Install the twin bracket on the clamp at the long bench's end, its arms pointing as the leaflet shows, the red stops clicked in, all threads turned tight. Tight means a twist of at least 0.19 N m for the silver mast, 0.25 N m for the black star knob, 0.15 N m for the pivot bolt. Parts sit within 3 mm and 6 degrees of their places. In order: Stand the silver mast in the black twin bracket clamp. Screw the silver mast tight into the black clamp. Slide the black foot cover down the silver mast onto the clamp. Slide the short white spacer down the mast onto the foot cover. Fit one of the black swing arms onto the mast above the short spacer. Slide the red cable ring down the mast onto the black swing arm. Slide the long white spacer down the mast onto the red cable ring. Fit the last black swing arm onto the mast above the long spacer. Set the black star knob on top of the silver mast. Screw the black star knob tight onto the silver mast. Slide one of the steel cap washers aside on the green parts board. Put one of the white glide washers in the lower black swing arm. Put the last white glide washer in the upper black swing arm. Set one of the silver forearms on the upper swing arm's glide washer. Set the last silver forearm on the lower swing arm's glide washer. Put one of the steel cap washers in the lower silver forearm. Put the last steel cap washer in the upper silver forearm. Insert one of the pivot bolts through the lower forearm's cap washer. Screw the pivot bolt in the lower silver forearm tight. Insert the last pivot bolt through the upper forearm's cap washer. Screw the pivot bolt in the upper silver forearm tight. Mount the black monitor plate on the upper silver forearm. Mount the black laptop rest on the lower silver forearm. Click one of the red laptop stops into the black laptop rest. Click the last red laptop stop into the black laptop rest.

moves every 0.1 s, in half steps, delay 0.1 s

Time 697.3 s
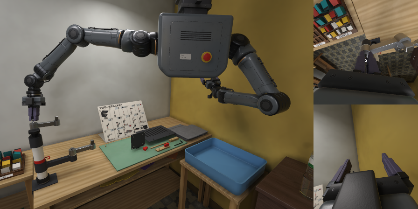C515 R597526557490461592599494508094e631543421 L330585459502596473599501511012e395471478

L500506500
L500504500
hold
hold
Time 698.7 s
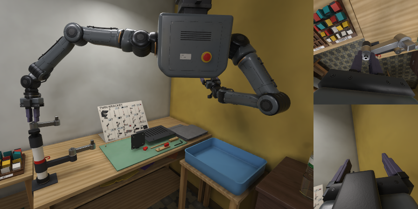C515 R597527557490461592599494508094e631543421 L329586458501599486599500511024e395470473

L505498495523500501500
hold
hold
hold
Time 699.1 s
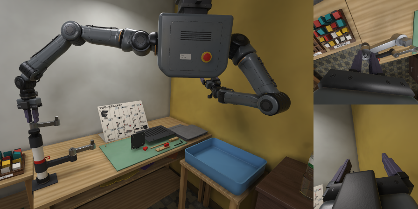C515 R597526557490461592599494508094e631543421 L330586457501600500599499511024e394470467

hold
hold
hold
L500500500500500500476
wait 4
L500500500
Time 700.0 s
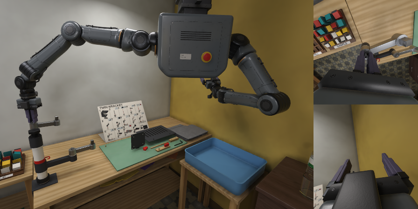C515 R597526557490461592599494508094e631543421 L330586457501600500599499511012e394470467

hold
hold
L500500500500542500500
L500500500500584500500
L500500500500598500500
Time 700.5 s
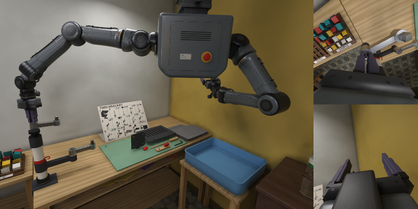C515 R597526557490461592599494508094e631543421 L330586457501600500599499489012e394470468

L500500500500598500500
L498500500502598500500
L498500500502600500500
L498500500502600501500
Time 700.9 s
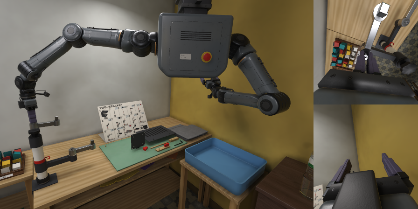C515 R597526557490461592599494508094e631543421 L330586457501600500558499418012e394472471

L498500500502598501510
L498500500500598502509
L498500500500592500500
L499500502500558500500
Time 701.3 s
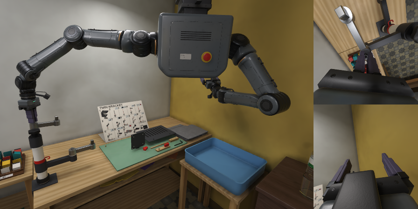C515 R597526557490461592599494508094e631543421 L330586456500600500496500400015e394473472

hold
hold
hold
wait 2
L500500500500454500500
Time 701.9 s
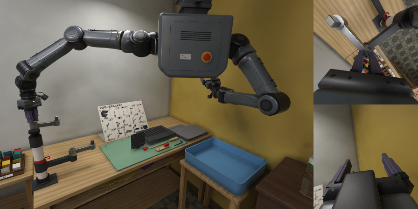C515 R597526557490461592599494508094e631543421 L330586457500600500480500402021e394474473

L500500500500408500500
L500500498500394500500
L500500498500394500500
L502500500500392500500
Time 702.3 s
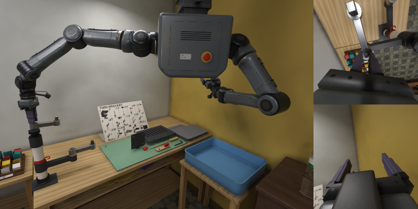C515 R597526557490461592599494508094e631543421 L330586457500600500533500406021e394473472

L500500500498390500500
L498500500498392500500
L500500500500392500500
L502500500500392500500
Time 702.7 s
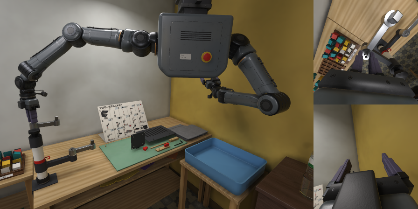C515 R597526557490461592599494508094e631543421 L330586457500600500592499460021e394471469

L500500500498392500500
L500500500498392500500
L500500500500392500500
L500500500500392500500
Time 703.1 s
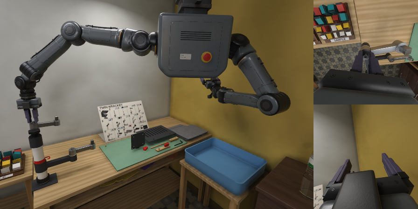C515 R597526557490461592599494508094e631543421 L330586457501600499591499541021e394469467

L500500500498394500500
L500500500498394500500
L500500500498392500500
L500500500500392500500
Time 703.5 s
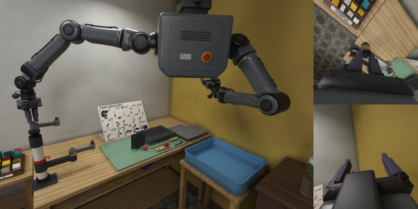C515 R597526557490461592599494508094e631543421 L330586457501600500533500595021e395469464

L500500500500392500500
L500500500498392500500
L500500500498392500500
L500500500500392500500
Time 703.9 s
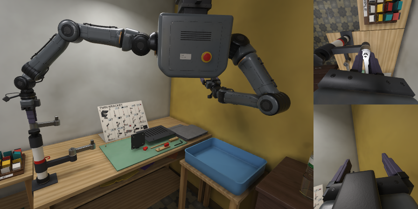C515 R597526557490461592599494508094e631543421 L330586457501600500452500588021e395468460

L500500500500392500500
L500500500498392500500
L498500500498394500500
L498500500500394500500
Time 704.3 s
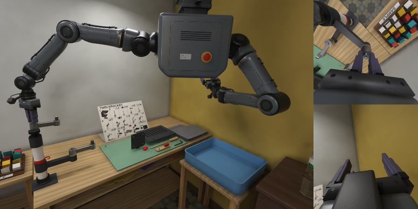C515 R597526557490461592599494508094e631543421 L330586457501600500401501515021e395469456

L500500500500392500500
L500500500500392500500
L500500500500392500479
L500500500498392499500
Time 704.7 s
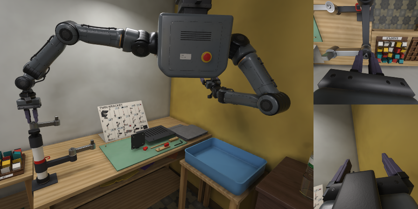C515 R597526557490461592599494508094e631543421 L330586457500600501422501437021e396471452

L500500500498400499500
L500500500500438500500
hold
L500500502500498500500
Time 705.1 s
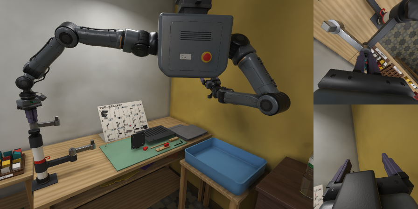C515 R597527557490461592599494508094e631543421 L330586456500600500470500405012e396473451

hold
hold
hold
hold
L500500502500546500500
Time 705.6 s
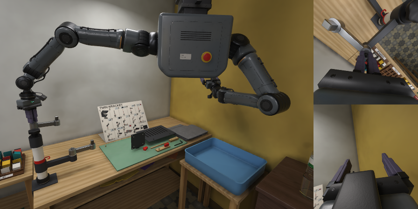C515 R597526557490461592599494508094e631543421 L330586456500600500470500405012e396473451

L500500502502592500500
L500500502502606500500
L500500500500608500500
L500500500500608500500
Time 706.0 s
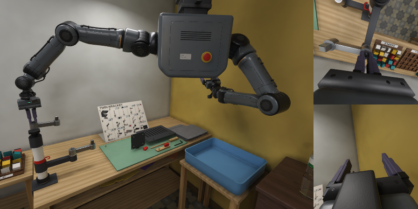C515 R597526557490461592599494508094e631543421 L330586457501600500418500442012e395471453

L500500500502608500500
L500500500502608500500
L500500500500608500500
L500500500500608500500
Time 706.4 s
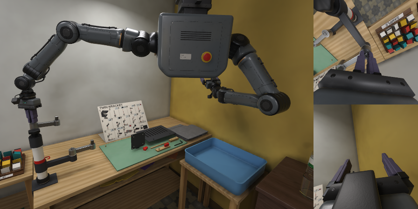C515 R597526557490461592599494508094e631543421 L330586457501600500402501521012e395469456

L500500500502608500500
L498500500502608500500
L498500500500608500500
L498500500500608502500
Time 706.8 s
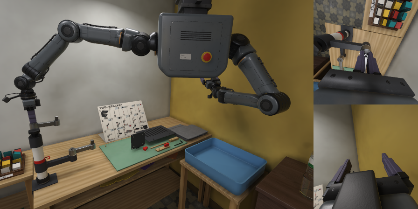C515 R597526557490461592599494508094e631543421 L330586457501600499458501591012e395469461

L498500500502608501500
L498500500502606500500
L499500502502608500500
L499500502502608500500
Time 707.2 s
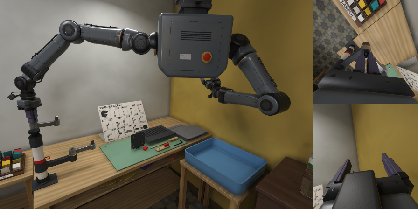C515 R597526557490461592599494508094e631543421 L330586456501600499528501596012e395469463

L499500502502608500500
L499500502502608500500
L499500502502608500500
L499500502502608500500
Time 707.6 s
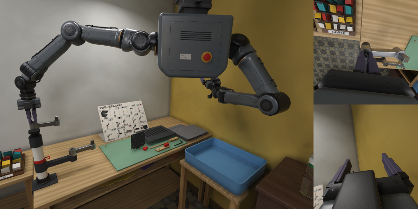C515 R597527557490461592599494508094e631543421 L330586456501600499590500544012e394469467

L499500502502608500500
L499500502502608500500
L499500504502608500500
L501500504502608500500
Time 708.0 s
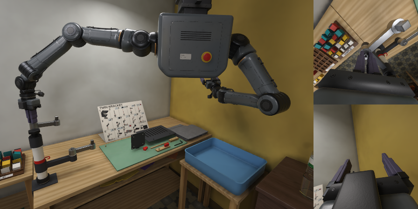C515 R597527557490461592599494508094e631543421 L330586456500600499589500455012e394471470

L501500504502608500500
L500500502501608498500
L500500502501608498510
L500500502502608500509
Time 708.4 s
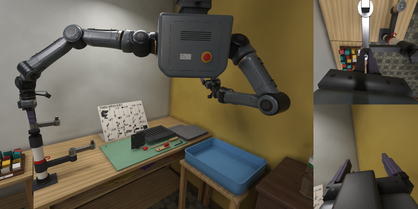C515 R597527557490461592599494508094e631543421 L330586456500600499537499407012e394473472

L500500502502600500500
L500500502502562500500
hold
L501500498500502500500
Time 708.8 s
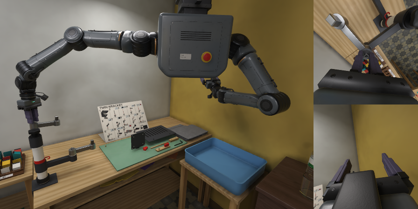C515 R597526557490461592599494508094e631543421 L330586457500600501480501402021e394475473

hold
hold
hold
L500500500498454500500
L500500500498408500500
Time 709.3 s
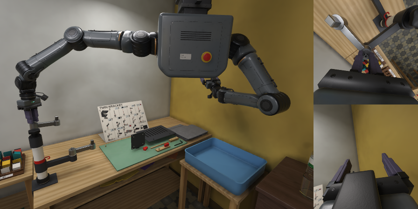C515 R597526557490461592599494508094e631543421 L330586457500600500484500401021e394475473

L499500502500392500500
L500500500500392500500
L500500500500392500500
L500500500500392500500
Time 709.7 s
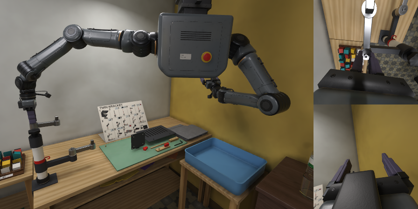C515 R597526557490461592599494508094e631543421 L330586457500600500561500420021e394473471

L500500500500392500500
L500500500498392500500
L500500500498392500500
L500500500500392500500
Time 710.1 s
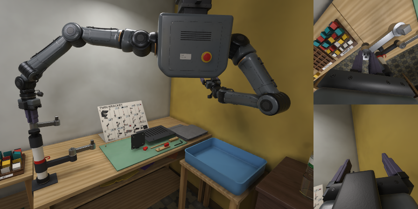C515 R597526557490461592599494508094e631543421 L330586457500600499600500491021e394471469

L500500500500392500500
L500500500498392500500
L500500500498394500500
L500500500500394500500
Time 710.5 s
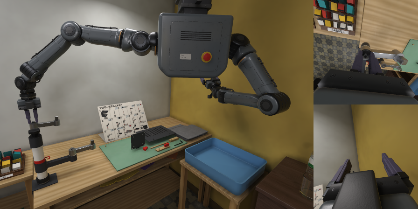C515 R597526557490461592599494508094e631543421 L330587457501600500568500574021e394469466

L500500498500392500500
L500500500498392500500
L500500500498392500500
L500500500498392500500
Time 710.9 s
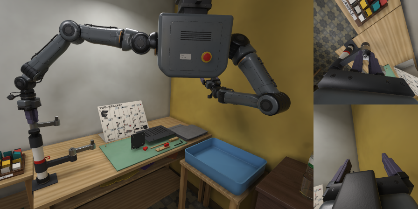C515 R597526557490461592599494508094e631543421 L330587457501600500502500600021e395469464

L500500500500392500500
L500500500500392500500
L500500500498392500500
L500500500498392500500
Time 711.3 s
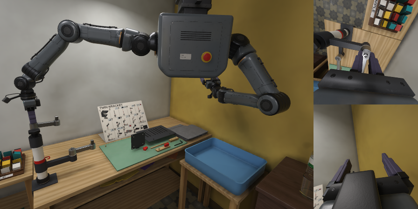C515 R597526557490461592599494508094e631543421 L330587456501600500428501569021e395469460

L500500500500394500500
L500500500500392500500
L498500500500392500500
L498500500498392500500
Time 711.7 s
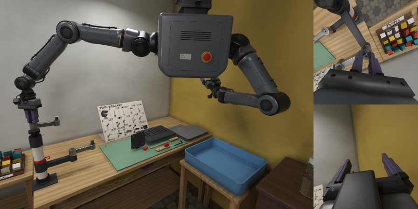C515 R597526557490461592599494508094e631543421 L330587457501600500400501494021e395469456

L500498500498392500500
L500500500500394500479
L500500500500394500500
L500500500500400500500
